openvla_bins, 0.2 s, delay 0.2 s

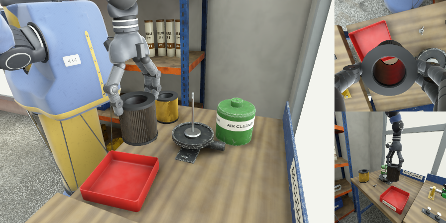R -87 -34 597, 6 88 46, 63 -39 67, 99, tips 0 -63 177, 15 58 178, -15 59 178. Base. Camera 505, -5 -88 -46

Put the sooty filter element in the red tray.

113 163 133 127 128 128 140 128 128 128 128 128 128 128 128 128 128 128 128
